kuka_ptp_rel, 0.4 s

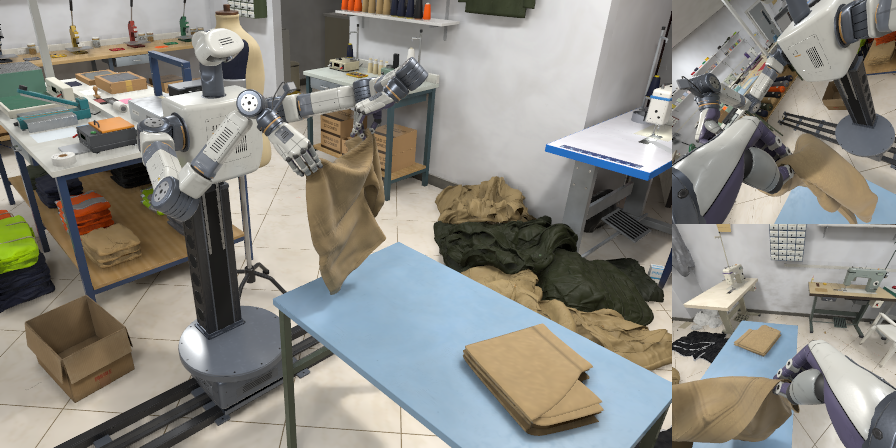R joints 75 18 -39 100 -132 97 -102, 602 -16 1214, 10 56 -82, 98 -18 0, 0, tips 17 39 126, 22 53 126, 4 48 125, -13 47 122, -28 49 110. L joints 107 40 -82 62 142 -113 -81, 526 226 1225, -8 -12 -99, 55 82 -14, 0, tips 16 -33 123, 21 -47 125, 3 -44 124, -12 -47 122, -28 -88 110. Torso joints 700. Base. Camera 1645 -830 1725, -68 57 -46, 65 76 0

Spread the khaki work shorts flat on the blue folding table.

R: PTP_REL {A1 13.14, A2 0.03, A3 -7.95, A4 -6.77, A5 6.94, A6 5.50, A7 -1.82}
L: PTP_REL {A1 -0.34, A2 0.44, A3 -0.14, A4 -0.54, A5 -0.35, A6 0.03, A7 -0.52}
SET_torso({t1 -0.9})
